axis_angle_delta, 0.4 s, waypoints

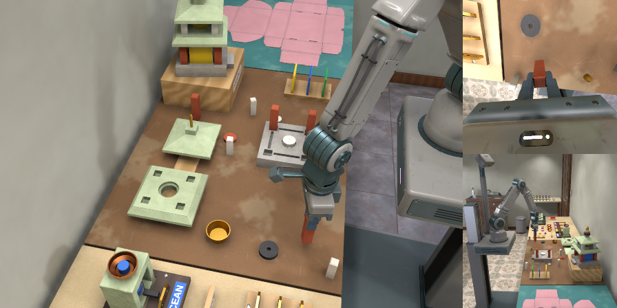R 357 296 109, 0 0 -100, 27 -96 0, 21. Base. Camera 383 860 873, 18 -67 -72, -96 -26 0

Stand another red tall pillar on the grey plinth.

position: 2.3 -14.2 3.1; rotation: -0.01 0.03 -1.00 7.5; gripper: 1.1
base: 0.0 0.0 0.0
